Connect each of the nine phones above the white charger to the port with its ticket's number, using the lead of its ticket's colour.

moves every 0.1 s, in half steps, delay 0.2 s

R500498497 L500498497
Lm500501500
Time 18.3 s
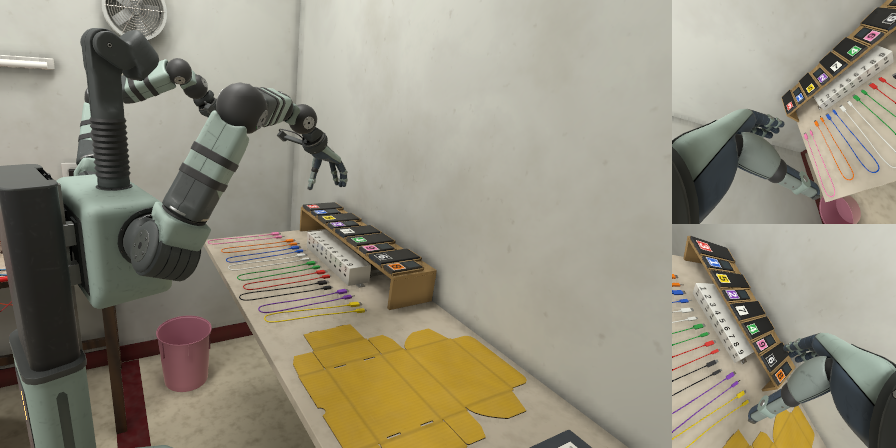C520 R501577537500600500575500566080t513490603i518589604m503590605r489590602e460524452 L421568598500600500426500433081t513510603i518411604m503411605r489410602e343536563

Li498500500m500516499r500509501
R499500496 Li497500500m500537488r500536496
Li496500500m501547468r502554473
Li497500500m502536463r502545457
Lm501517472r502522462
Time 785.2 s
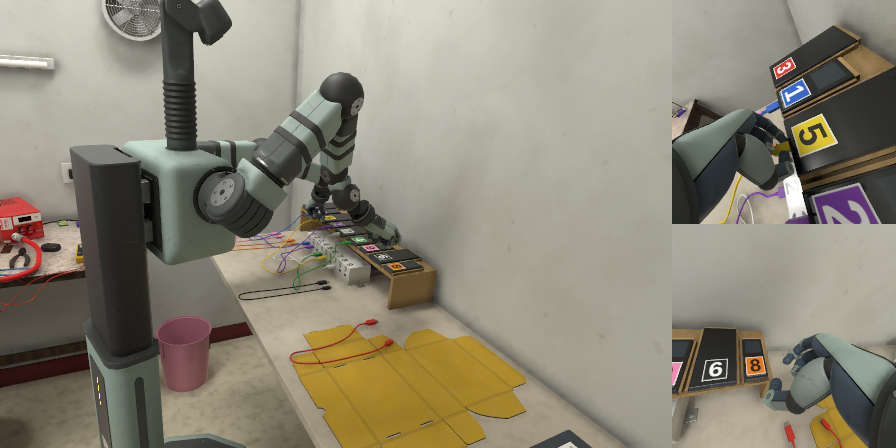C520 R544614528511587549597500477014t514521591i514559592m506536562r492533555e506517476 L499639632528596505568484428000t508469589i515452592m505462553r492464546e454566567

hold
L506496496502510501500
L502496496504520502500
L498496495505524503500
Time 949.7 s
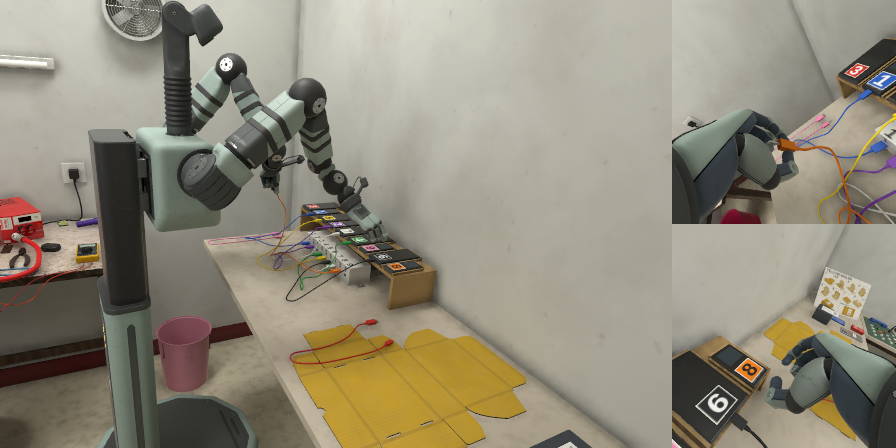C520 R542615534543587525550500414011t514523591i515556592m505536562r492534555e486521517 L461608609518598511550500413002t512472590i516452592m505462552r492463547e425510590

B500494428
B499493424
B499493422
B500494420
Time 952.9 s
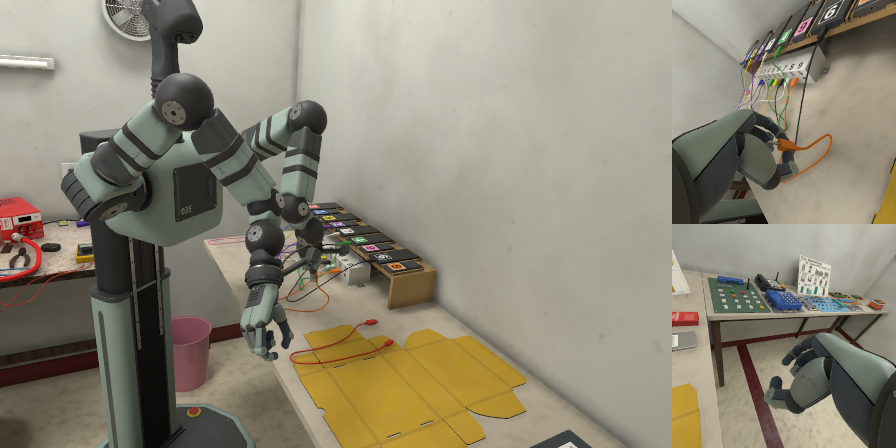C520 R489614398545587479458500409011t514523591i515556592m505536562r492534555e441521433 L498640514505600501510500401002t512472590i516452592m505462552r492463547e487534516

L515566508498480504500
L516558507
L518544506
L517530504
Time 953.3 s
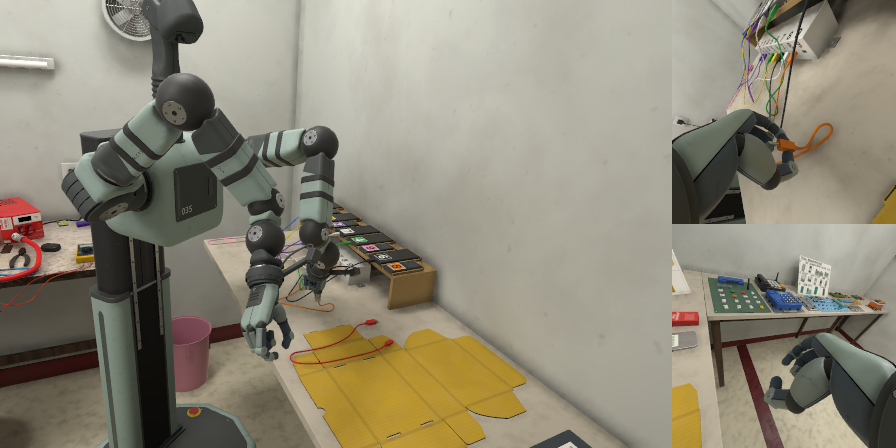C520 R489614398545587479458500409011t514523591i515556592m505536562r492534555e441521433 L501656516500600500529500404002t511472590i516452592m505462552r492463547e495548517

L515520506
L515514506t501491496i501510494
L515512506t502489495i501511493
L515510506t503487494i502513492
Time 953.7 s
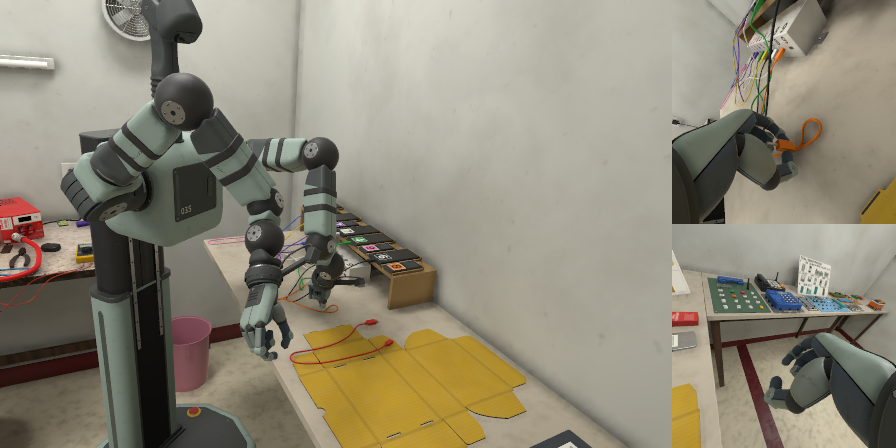C520 R489614398545587479458500409011t514523591i515556592m505536562r492534555e441521433 L504661516500600500529500404002t511472590i516452592m505462552r492463547e496555516

L518508506t504485493i502514491
L518508506500500497500t505484492i501514491
L516508507501500494500t506482491i502516489
L514506507501500494500t507488494i502510494
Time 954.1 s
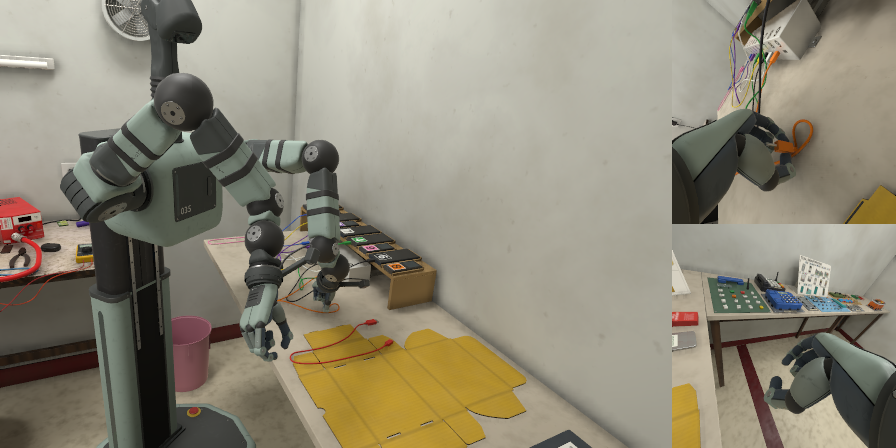C520 R489614398545587479458500409011t514523591i515556592m505536562r492534555e441521433 L508663517501600500529500404000t509470589i516455590m505462552r492463547e496556516

L512502505502500493500t507488495i502510495
L509500505502500493500t507489496i502509496
Lt506492498i501504499m500500501
Lt505499501i499498502m500500502r500501501
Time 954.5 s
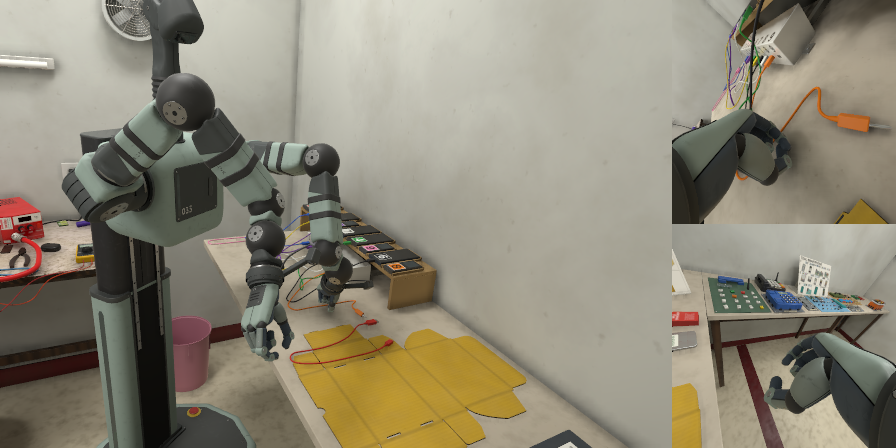C520 R489614398545587479458500409011t514523591i515556592m505536562r492534555e441521433 L512665519505600501529500404000t510461586i518464587m505463552r492463547e496558515

Lt505502503i499495504m500501504r500502503
Lt505502503i499495503m500501506r500502505
Lt505503502i500495502m500501506r500501505
Lt504502501m500500505r500501504
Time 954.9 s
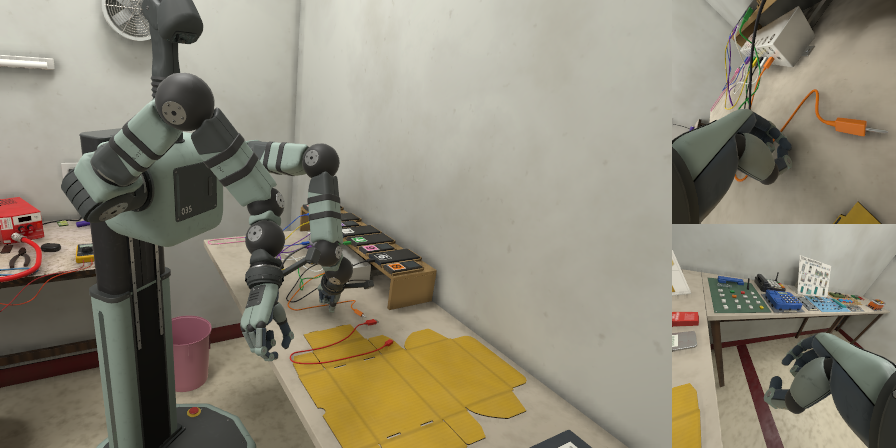C520 R489614398545587479458500409011t514523591i515556592m505536562r492534555e441521433 L512665519506600502529500404000t510462589i517461590m506463555r492465549e496558515

Lt504501500
Lt504500500i501499500
Lt503499499i501501499m500500499r500500499
L498490501500504500500t502501500i500499500r500500499
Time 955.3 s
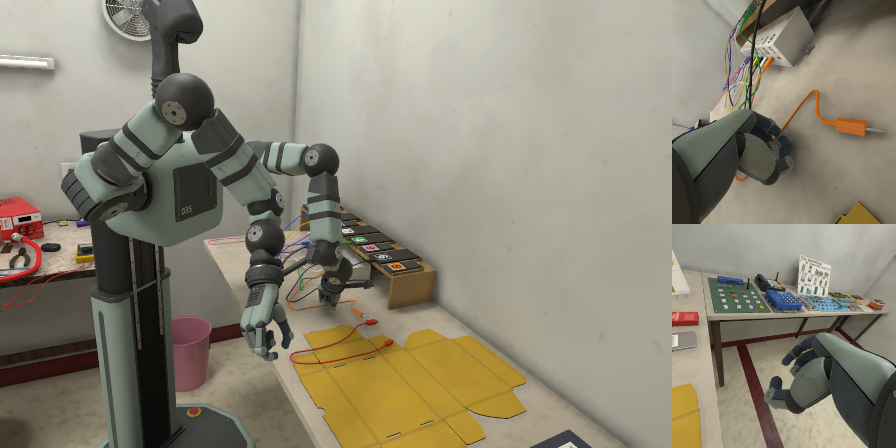C520 R489614398545587479458500409011t514523591i515556592m505536562r492534555e441521433 L512665519506600502529500404000t511464590i517458591m506464561r492466554e496558515

L498480501500510500500t502508501i500493501m500500501r500500501
L498474501500518497500t502513501i499487501r500500502
L498476501500528497500t501513500i499486501m500500502
L503478503500534497500
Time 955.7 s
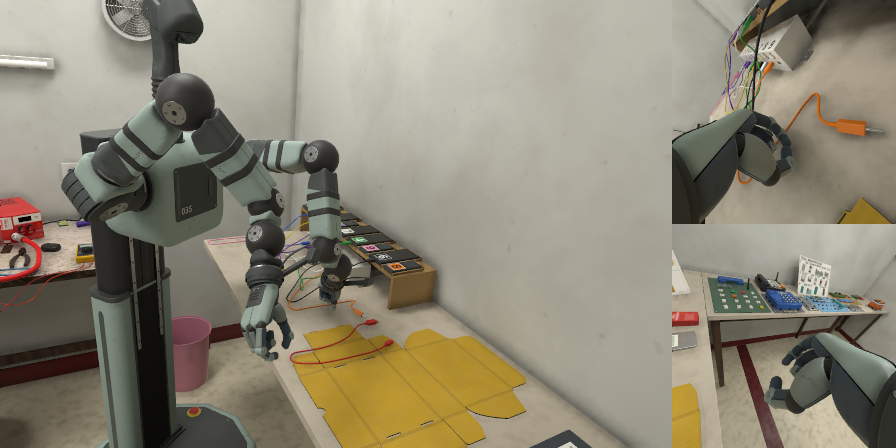C520 R489614398545587479458500409011t514523591i515556592m505536562r492534555e441521433 L512662519506600501523500403000t513468590i518454591m506464561r492466554e496556515

L508480504500536497500t500503500i498496500
L515488503502534499500
L518496503499534498500
L519500505499534498500t501500500i499501500
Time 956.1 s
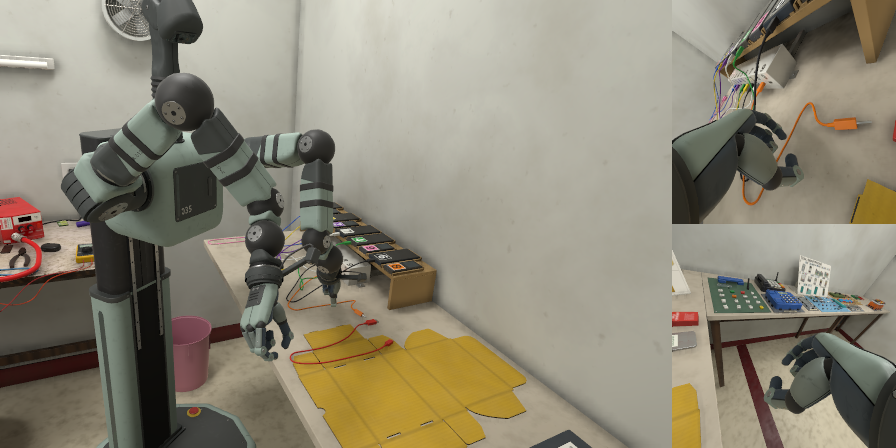C520 R489614398545587479458500409011t514523591i515556592m505536562r492534555e441521433 L514657519508600500498500400013t513478590i516442592m506464562r492466555e493550513

L521502503500534497500t501499500
L520506502500536497500
L519506505499536498500
L519506505499534498500
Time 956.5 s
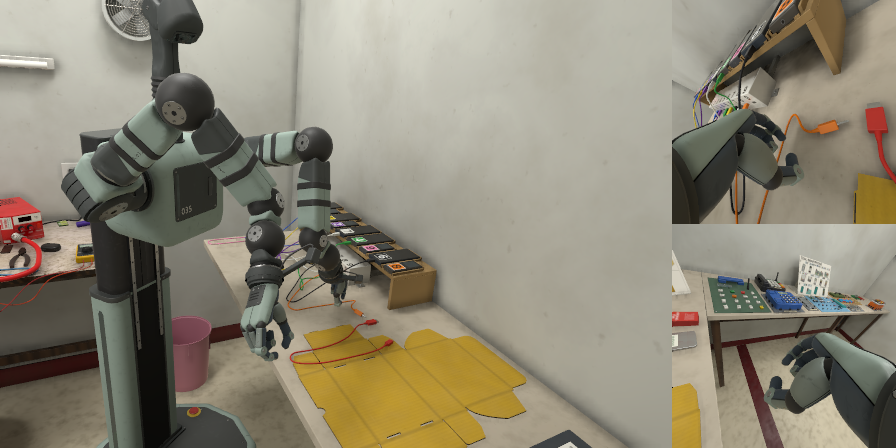C520 R489614398545587479458500409011t514523591i515556592m505536562r492534555e441521433 L518658519509600498475500403012t514478590i515443592m506464562r492466555e492548512

L519506505497534497500
L518506503497534497500
L519504505499532498500
L513504503499522498500
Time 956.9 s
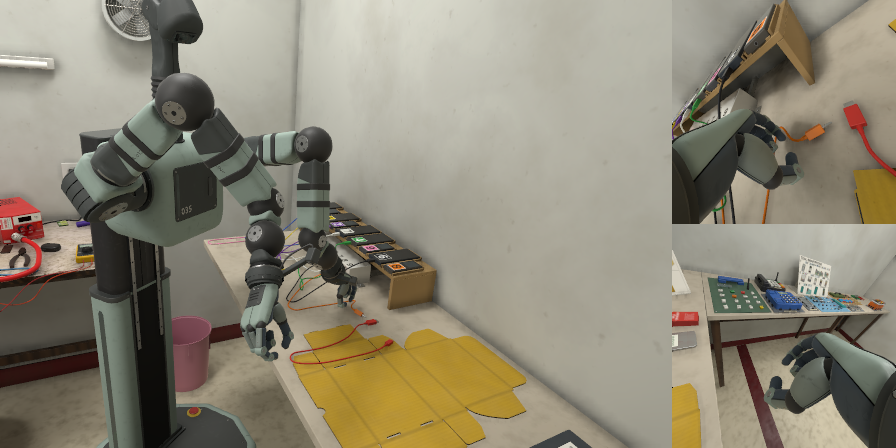C520 R489614398545587479458500409011t514523591i515556592m505536562r492534555e441521433 L523660520510599494447500415011t514477590i514443592m506464562r492466555e491548512

L504500502499510498500
hold
hold
L506502498500500500500
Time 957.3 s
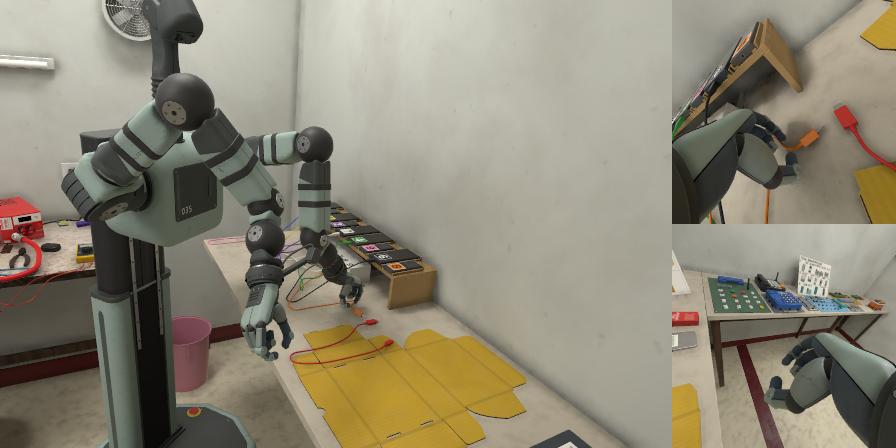C520 R489614398545587479458500409011t514523591i515556592m505536562r492534555e441521433 L526660520509599492436500423011t514477590i514443592m506464562r492466555e492548512

L514506491500502500500
L518510487500504500500
L518514487500504500500
L512516493
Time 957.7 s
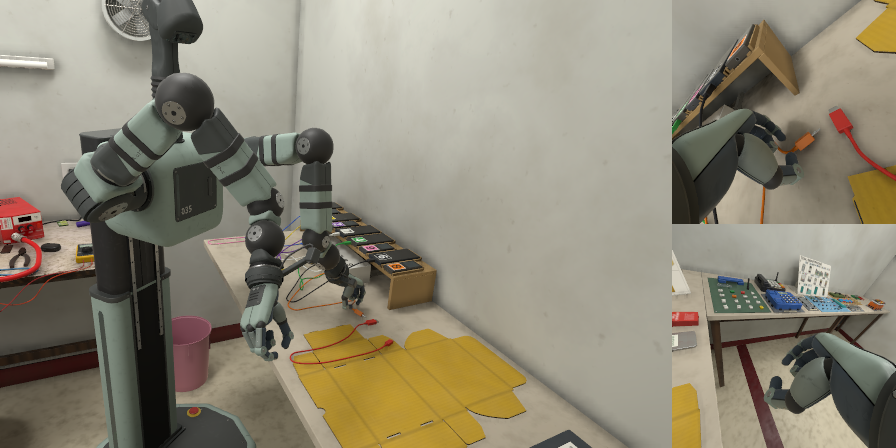C520 R489614398545587479458500409011t514523591i515556592m505536562r492534555e441521433 L528661519509599492436500424011t514477590i514443592m506464562r492466555e492549512

L502514499
L497510500
L497508500
L498506501
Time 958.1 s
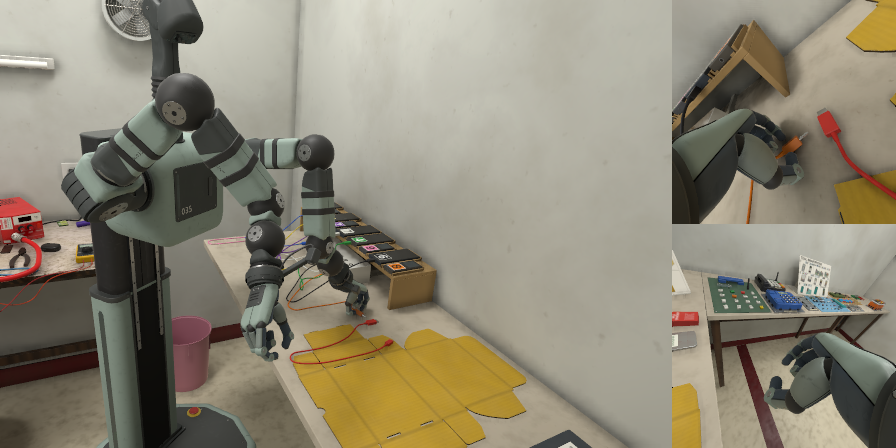C520 R489614398545587479458500409011t514523591i515556592m505536562r492534555e441521433 L530665517509599492434500425011t514477590i514443592m506464562r492466555e493552512

L498504501
hold
hold
Li500502500
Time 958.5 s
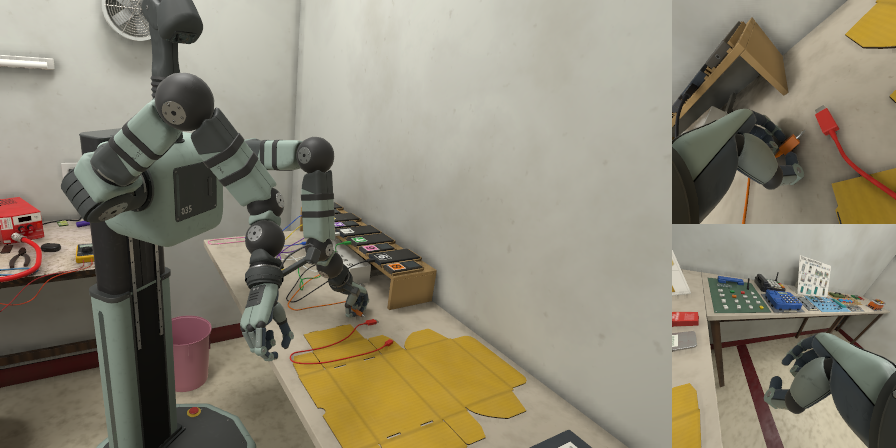C520 R489614398545587479458500409011t514523591i515556592m505536562r492534555e441521433 L530666517509599492434500425011t514477590i515444591m506464562r492466555e493554511

Lt500496500i500505500
hold
Li500505500
Lt500498500i500505500
Lt500498500
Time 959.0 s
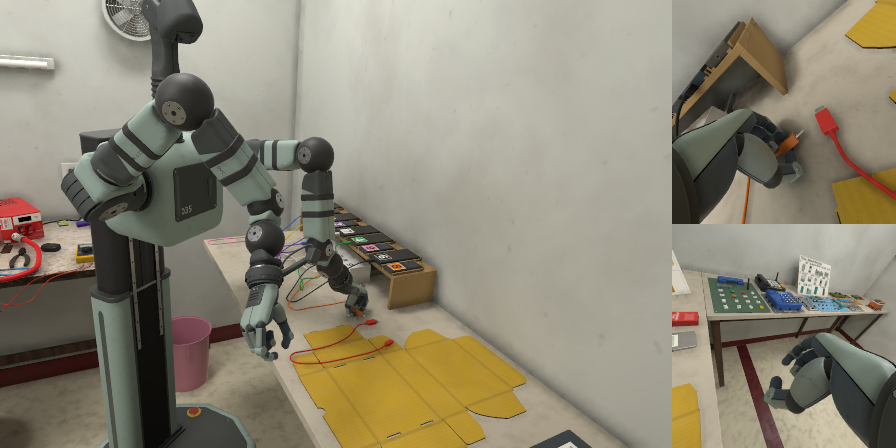C520 R489614398545587479458500409011t514523591i515556592m505536562r492534555e441521433 L530666517509599492434500425006t514474590i515448591m506464562r492466555e493554511

Lt500498500i500505500
Lt500502500i500501500
Lt500498499i500503499m500500499
Lt501495498i501505498m500500497r500500497
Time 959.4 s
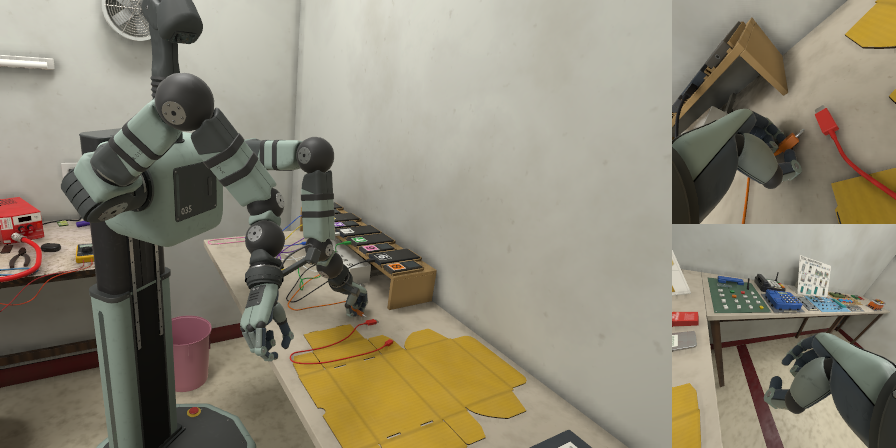C520 R489614398545587479458500409011t514523591i515556592m505536562r492534555e441521433 L530666517509599492434500425002t514473590i515452592m506464562r492466555e493554511

hold
Lm500500497
Lm500500497r500500498
Lt500496499i500504499r500500498
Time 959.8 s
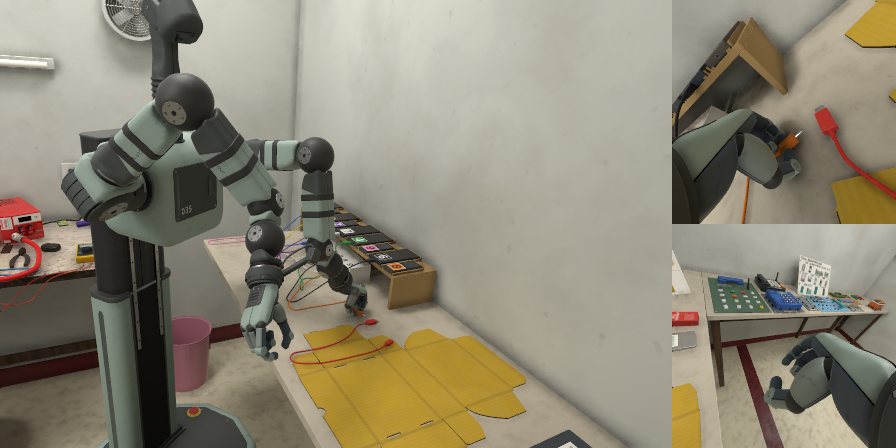C520 R489614398545587479458500409011t514523591i515556592m505536562r492534555e441521433 L530666517509599492434500425001t515472590i516454591m506464560r492466553e493554511

Lm500500497r500500498
hold
Lt500495498i501505498m500500497r500500498
hold
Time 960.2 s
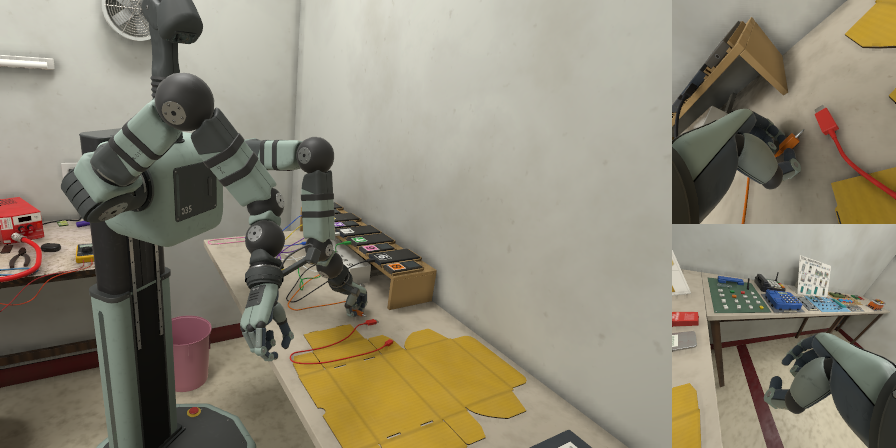C520 R489614398545587479458500409011t514523591i515556592m505536562r492534555e441521433 L530666517509599492434500425000t515472590i516454591m506464556r492466550e493554511

hold
L501500504i500503498
L504498507t500500499i500497500m500500503r500500502
L505498509t500504501i499491500m500500507r500501505
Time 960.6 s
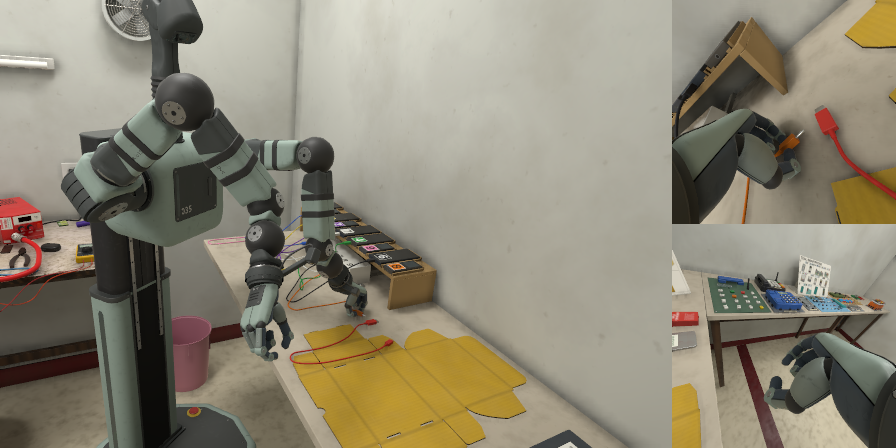C520 R489614398545587479458500409011t514523591i515556592m505536562r492534555e441521433 L530666517509599492434500425000t515472590i516455591m506464554r492466549e493554511

L505498506t500506502i499490501m500500507r500500506
L505496506t500506501i499491500m500500505
L502498506i499495500m499499503
L501498504i500499500r500500501
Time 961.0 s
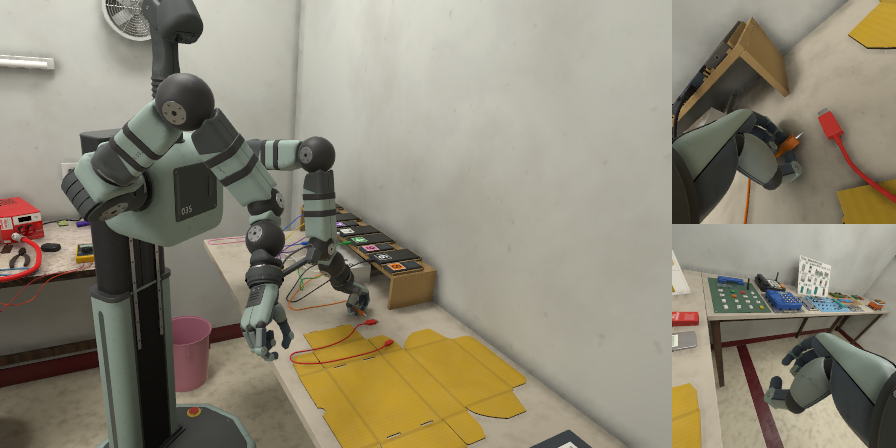C520 R489614398545587479458500409011t514523591i515556592m505536562r492534555e441521433 L531666519509599492434500425008t514475591i515446592m506464560r492467554e494554512

L501498504
L500498503t500499500
L496496498
hold
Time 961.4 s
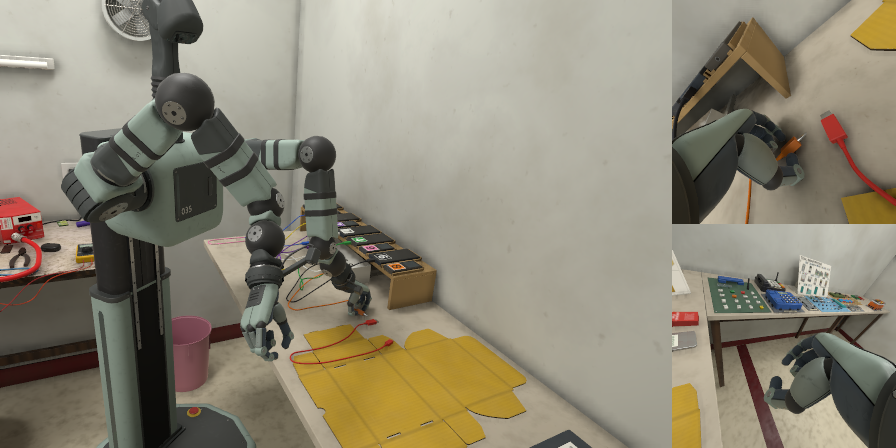C520 R489614398545587479458500409011t514523591i515556592m505536562r492534555e441521433 L532665519509599492434500425012t514478591i515443592m505463562r492466555e494554513

hold
hold
hold
hold
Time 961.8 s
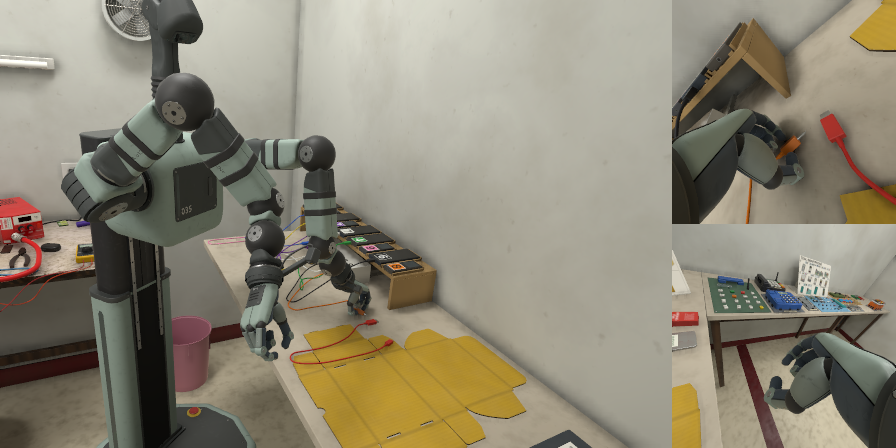C520 R489614398545587479458500409011t514523591i515556592m505536562r492534555e441521433 L532665519509599492434500425011t514477591i515444592m505463562r492466555e494553513

L496496498
L491494495
L488496492
L490498491
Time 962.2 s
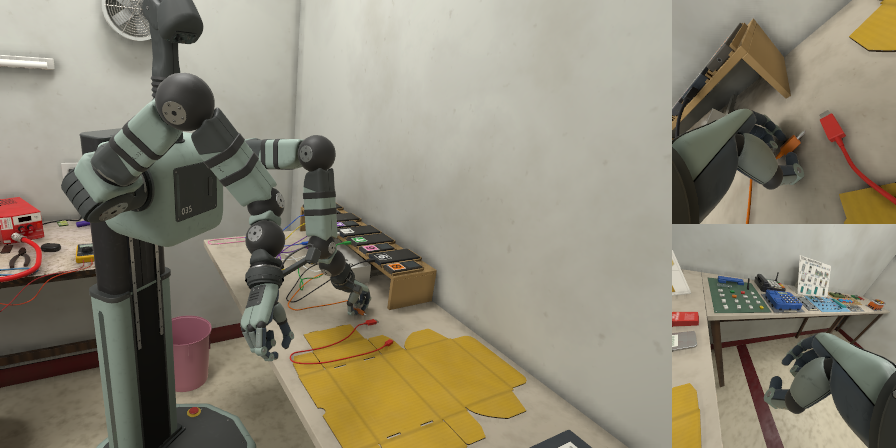C520 R489614398545587479458500409011t514523591i515556592m505536562r492534555e441521433 L531665518509599492434500425011t514477591i515444592m505463562r492466555e494553512

L490498491
L490498491
L491498492
L491498492
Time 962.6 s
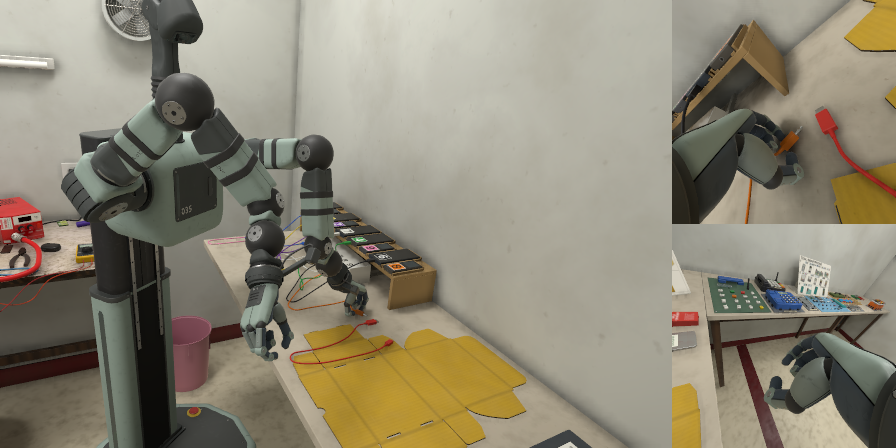C520 R489614398545587479458500409011t514523591i515556592m505536562r492534555e441521433 L530664517509599492434500425011t514477591i515444592m505463562r492466555e493553511

L492500494
L495500497
L498498501
L502496506
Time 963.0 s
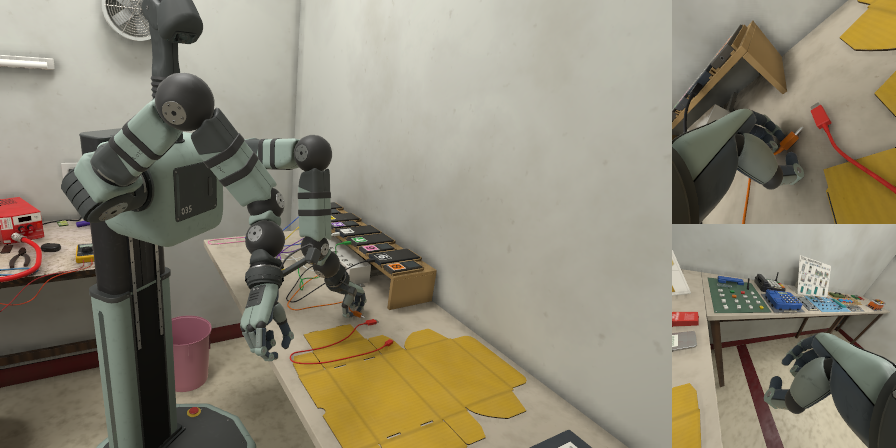C520 R489614398545587479458500409011t514523591i515556592m505536562r492534555e441521433 L528664514509599492434500425011t514477591i515444592m505463562r492466555e492553510

L504498507
L501498504
hold
hold
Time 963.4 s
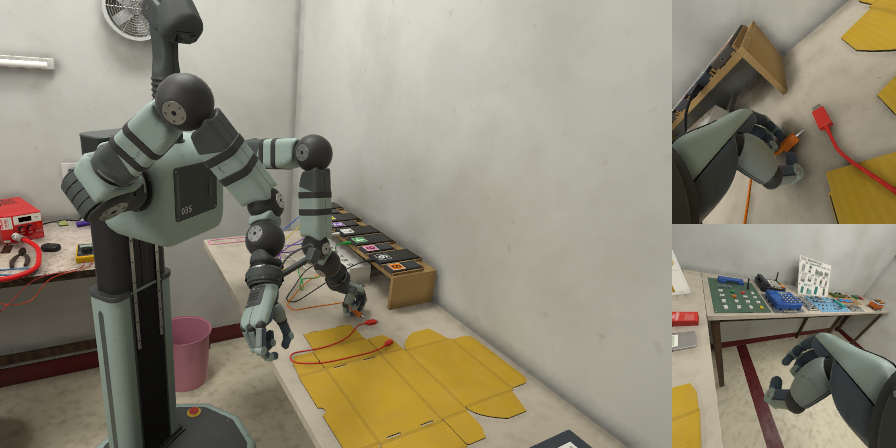C520 R489614398545587479458500409011t514523591i515556592m505536562r492534555e441521433 L528664515509599492434500425011t514477591i515444592m505463562r492466555e492552510

hold
hold
L500502503
L501504504t500499500i500502500
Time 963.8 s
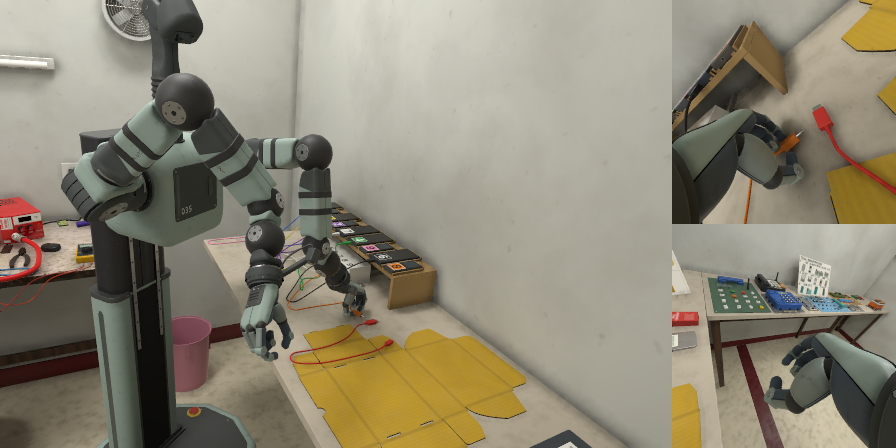C520 R489614398545587479458500409011t514523591i515556592m505536562r492534555e441521433 L528664515509599492434500425011t514477591i515444592m505463562r492466555e492552510

L500504503t500496500i500505500
L500504503i500505500
Lt500496500i500505500
L498500501i501505500
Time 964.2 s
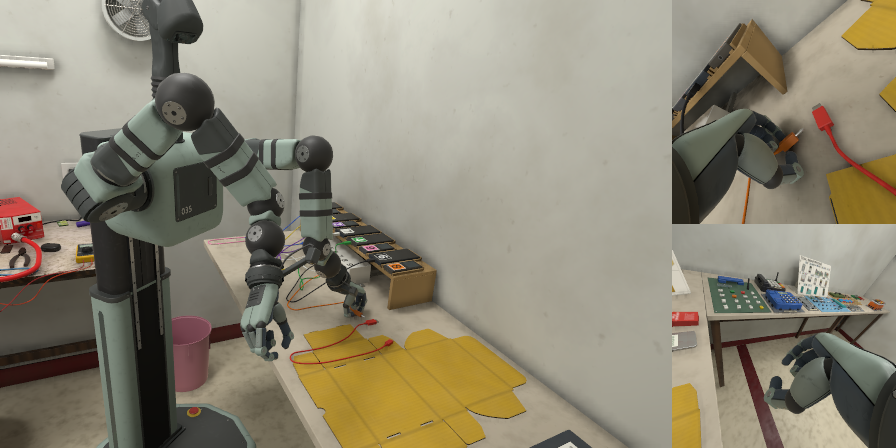C520 R489614398545587479458500409011t514523591i515556592m505536562r492534555e441521433 L529665516509599492434500425010t514476591i515445592m505463562r492466555e492553510

Li501506500
Lt500498500i501506500
Li500506499
L498496501t500500499i500502499
